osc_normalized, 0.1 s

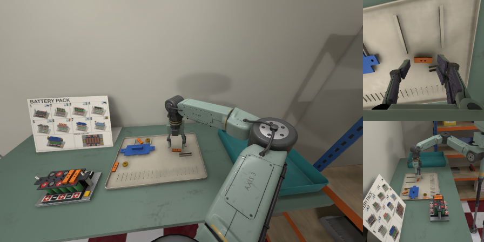R 729 -42 57, 0 0 -100, -19 -98 0, 62. Base. Camera 243 -11 561, 81 -10 -58, -12 -99 0

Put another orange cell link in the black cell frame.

[-0.001, 0.000, -0.051, 0.000, 0.000, 0.000, -0.04, 0.000, 0.000, 0.000]
